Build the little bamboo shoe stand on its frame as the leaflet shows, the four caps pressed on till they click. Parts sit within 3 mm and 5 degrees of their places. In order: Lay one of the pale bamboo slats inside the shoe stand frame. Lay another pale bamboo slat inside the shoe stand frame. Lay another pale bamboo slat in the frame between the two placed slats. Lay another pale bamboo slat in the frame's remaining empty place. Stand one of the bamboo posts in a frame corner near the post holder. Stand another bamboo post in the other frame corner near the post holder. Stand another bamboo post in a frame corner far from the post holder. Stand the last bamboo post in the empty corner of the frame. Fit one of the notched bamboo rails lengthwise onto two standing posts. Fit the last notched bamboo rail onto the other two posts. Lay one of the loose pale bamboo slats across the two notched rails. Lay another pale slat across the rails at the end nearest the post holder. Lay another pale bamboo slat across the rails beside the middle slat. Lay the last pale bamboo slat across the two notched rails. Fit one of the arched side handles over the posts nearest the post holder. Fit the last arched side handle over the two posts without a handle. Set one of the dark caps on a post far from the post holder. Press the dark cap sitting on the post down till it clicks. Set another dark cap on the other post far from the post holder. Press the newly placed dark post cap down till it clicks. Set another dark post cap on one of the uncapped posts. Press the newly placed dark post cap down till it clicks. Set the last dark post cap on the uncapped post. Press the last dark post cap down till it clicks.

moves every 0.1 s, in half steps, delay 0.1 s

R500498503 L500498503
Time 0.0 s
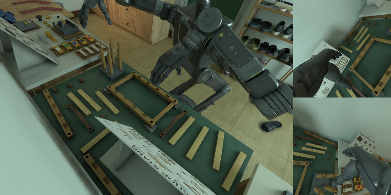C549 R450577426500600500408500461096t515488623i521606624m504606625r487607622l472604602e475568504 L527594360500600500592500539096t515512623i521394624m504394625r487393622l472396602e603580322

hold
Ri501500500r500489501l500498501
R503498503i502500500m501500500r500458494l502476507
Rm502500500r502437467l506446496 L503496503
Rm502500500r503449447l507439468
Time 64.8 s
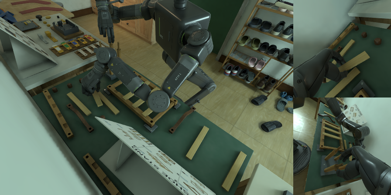C549 R458609453500600500528500404034t515522624i524571625m506572625r490540566l478539560e451608536 L444645384506600501589494545022t515473624i524436625m506436625r490458557l478458551e524626352

L545480527503540492500
L546482526503540492500
L546482526501540493500
L546484526501538493500
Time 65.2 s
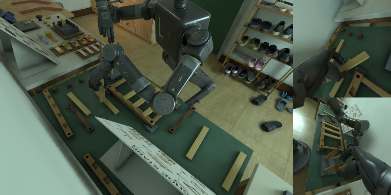C549 R458609453500600500528500404034t515522624i524571625m506572625r490540566l478539560e451608536 L454642390511599500598489518022t515473624i524436626m506436625r490457556l478458551e528625349

L546486526501538493500
L549488526501540493500
L549490526499540492500
L549492526498540493500
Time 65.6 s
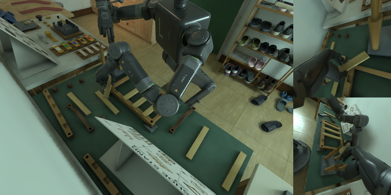C549 R458609453500600500528500404034t515522624i524571625m506572625r490540566l478539560e451608535 L463640395516599496598484491022t515473624i524436626m506436625r490457556l478458551e531624346

L549496526498540493500
L549500526498540493500
L549504526498540493500
L550506524498540493500
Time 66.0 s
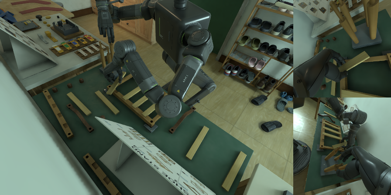C549 R458609453500600500528500404034t515522624i524571625m506572625r490540566l478539560e451608535 L473640400518598489591479464022t515473624i524436626m506436625r490457556l478458551e533623345

L550508524498538493500t500490497m500503499
L545510523497536495500
L540510521498532496500
L533510516498526496500
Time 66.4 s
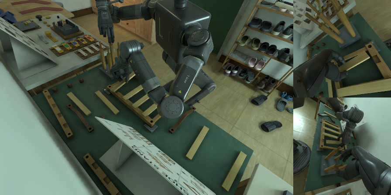C549 R458609453500600500528500404034t515522624i524571625m506572625r490540566l478539560e451608535 L482642404518597483578475443022t515473624i524436626m506435625r490457556l478458551e535624344

L523506510497518498500
L515504507498512499500
hold
hold
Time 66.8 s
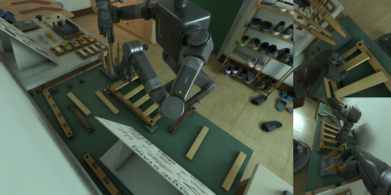C549 R458609453500600500528500404034t515522624i524571625m506572625r490540566l478539560e451608535 L485643405517596480572474436022t515472624i524436626m506435625r490457556l478458551e536625344

L502498501
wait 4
L502502501
L502506501
L502508501
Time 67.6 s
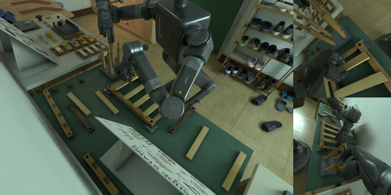C549 R458609453500600500528500404034t515522624i524571625m506572625r490540566l478539560e451608535 L485644406517596480572474436022t515472624i524436626m506435625r490457556l478458551e536625344

L502508501t501491498
L502510501
L502512501
L505510504
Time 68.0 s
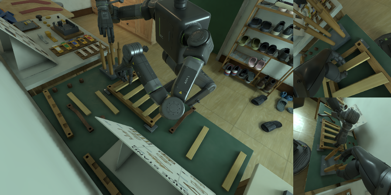C549 R458609453500600500528500404034t515522624i524571625m506572625r490540566l478539560e451608535 L485647406517596480572474436022t515473624i524436626m506435625r490457556l478458551e537626344

L508506506503500500500
L506504505504500498500
L503504500505500497500
L499500502
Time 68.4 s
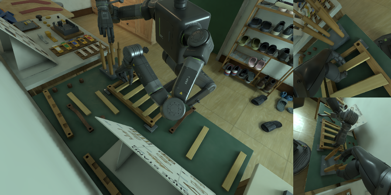C549 R458609453500600500528500404034t515522624i524571625m506572625r490540566l478539560e451608535 L485648406519597483572475436022t514473624i524436626m506435625r490457556l478458551e538627344

L496500505503502502500
L498498503509502512500
L501498498516500518500
L505500494523500523500
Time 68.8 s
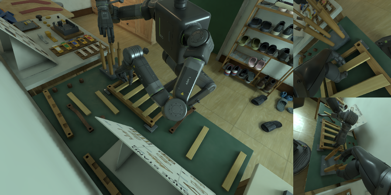C549 R458609452500600500528500404034t515522624i524571625m506572625r490540566l478539560e451608535 L485648407513598488573483434022t514474624i523437625m506436625r490457556l478458551e542628343

L506502492523500523500
L508502493516500518500
L505500497508498509500
L504500498
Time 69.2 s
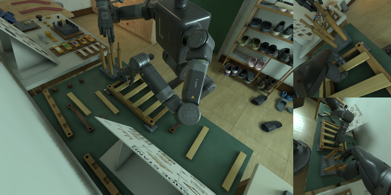C549 R458609453500600500528500404034t515522624i524571625m506572625r490540566l478539560e451608536 L485648406501600500574499433022t514473624i523437626m506436625r490457556l478458551e554629340

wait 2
Lt502493499i500504499
L501498498t501498500i500501500m500501500
Lt500501500i500499500m500499500
Lt500501500m500499500
Lt500502500i500498500m500498500
L502496501t500503500i500498500m500498500
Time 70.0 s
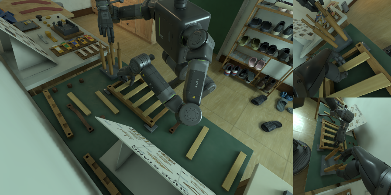C549 R458609453500600500528500404034t515522624i524571625m506572625r490540566l478539560e451608535 L485648406501600500574499433026t515474624i524434626m507434625r490457556l478458551e555629340

L502488501t500505500i500493500m500494500r500501501l500501501
L501478498502498501500t500501500i500496500m500498500r500502503
L496472486502490501500t500501500i500496499m500497500r500502506l500502505
L488470473504480501500r500501504
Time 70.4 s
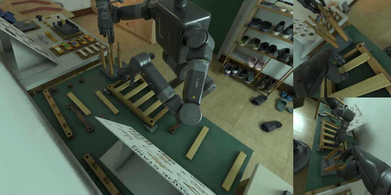C549 R458609453500600500528500404034t515522624i524571625m506572625r490540566l478539560e451608535 L485645405501600501576500435033t515477624i524429626m507430625r490459559l478460552e554628339

L481470460504470501500i500499500r500500503
L477474451507464501500r500500502l501501503
L474478446507460501500r500500502l501501503
L475480445506460502500r500500502
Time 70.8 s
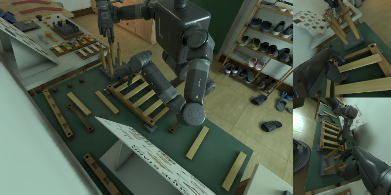C549 R458609452500600500528500404034t515522624i524571625m506572625r490540566l478539560e451608535 L480640396500600505589503455034t515478624i524428626m507429625r490460563l479461557e557626337

L476482446506462502500r500500502l500500502
L476484446506462502500r500500502
L475486445506460502500r500500502
L475484445505460504500
